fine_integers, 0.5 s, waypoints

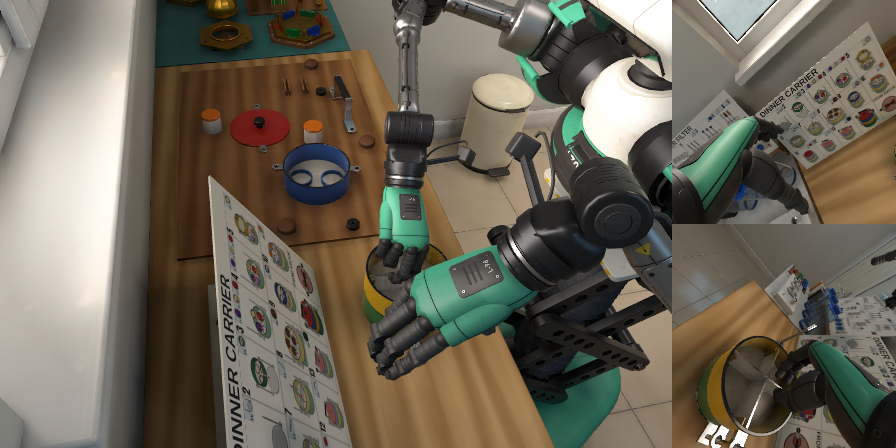R 459 97 115, 21 5 -98, 1 100 5, 11, tips 14 34 125, 23 60 125, 5 60 125, -10 42 58, -21 40 53. L 505 334 315, 0 0 -100, -100 0 0, 96, tips 15 12 123, 21 -106 124, 4 -106 125, -13 -107 122, -28 -104 102. Base. Camera 669 597 802, -14 -66 -74, -98 18 2
45902,9702,11471,179,29250,695,1141,1387,3366,12479,2282,6044,12512,530,5970,12522,-984,4185,5841,-2148,3984,5251,50488,33390,31532,22211,-22204,-5,9600,1508,1204,12307,2108,-10567,12423,401,-10620,12530,-1251,-10690,12154,-2811,-10437,10222,0,0,0

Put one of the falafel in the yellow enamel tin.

47287,5081,15925,-1178,29187,728,1195,1501,3339,12478,2363,6064,12511,649,6002,12525,-982,4098,6398,-2083,3858,5943,50484,33387,31534,22217,-22212,-4,9600,1508,1204,12307,2108,-10567,12423,401,-10620,12530,-1251,-10690,12154,-2811,-10437,10222,2,2,-1
